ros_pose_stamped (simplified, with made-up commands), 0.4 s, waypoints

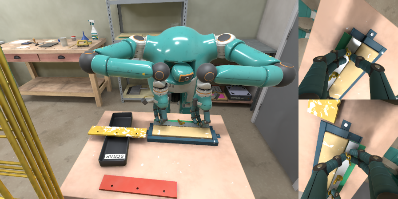R 406 -90 49, 1 1 -100, -92 -40 -1, 7, tips 0 -12 144, 12 11 145, -12 13 146. L 410 80 48, 0 1 -100, 90 45 0, 8, tips 0 13 143, 12 -13 145, -12 -11 145. Base. Camera 980 -70 525, -84 -10 -53, -10 99 -4
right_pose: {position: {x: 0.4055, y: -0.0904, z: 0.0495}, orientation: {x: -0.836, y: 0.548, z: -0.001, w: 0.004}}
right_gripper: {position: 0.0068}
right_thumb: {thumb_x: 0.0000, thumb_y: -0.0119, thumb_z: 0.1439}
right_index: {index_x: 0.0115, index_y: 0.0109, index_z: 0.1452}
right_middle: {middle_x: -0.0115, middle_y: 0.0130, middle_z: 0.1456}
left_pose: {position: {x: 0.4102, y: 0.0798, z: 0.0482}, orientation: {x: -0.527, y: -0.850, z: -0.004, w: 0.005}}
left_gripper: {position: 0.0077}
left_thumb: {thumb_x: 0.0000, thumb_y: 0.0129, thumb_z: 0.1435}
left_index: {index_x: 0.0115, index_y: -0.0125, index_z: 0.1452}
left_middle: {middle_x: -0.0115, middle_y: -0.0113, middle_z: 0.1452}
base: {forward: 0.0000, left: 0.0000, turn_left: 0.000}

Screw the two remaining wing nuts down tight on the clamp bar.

right_pose: {position: {x: 0.4014, y: -0.0900, z: 0.0492}, orientation: {x: -0.641, y: 0.767, z: -0.002, w: 0.004}}
right_gripper: {position: 0.0000}
right_thumb: {thumb_x: 0.0000, thumb_y: 0.0016, thumb_z: 0.1378}
right_index: {index_x: 0.0115, index_y: -0.0004, index_z: 0.1408}
right_middle: {middle_x: -0.0115, middle_y: 0.0019, middle_z: 0.1415}
left_pose: {position: {x: 0.4073, y: 0.0800, z: 0.0487}, orientation: {x: -0.750, y: -0.661, z: -0.002, w: 0.004}}
left_gripper: {position: 0.0000}
left_thumb: {thumb_x: 0.0000, thumb_y: -0.0033, thumb_z: 0.1366}
left_index: {index_x: 0.0115, index_y: 0.0019, index_z: 0.1396}
left_middle: {middle_x: -0.0115, middle_y: 0.0018, middle_z: 0.1403}
